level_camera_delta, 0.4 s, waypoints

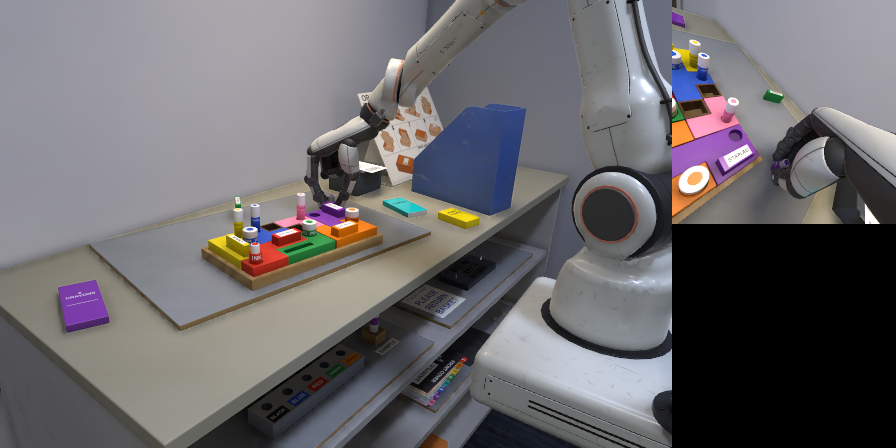R 1 363 1071, 0 100 0, -93 0 36, 12, tips 22 48 177, 34 80 178, 9 82 178, -14 57 87, -30 57 79. Base. Camera 1158, 1 36 93, 100 -3 0

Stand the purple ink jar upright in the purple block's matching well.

R499488498501502500488t501511497i499496499m500495498r500501494l500502496 B500500500
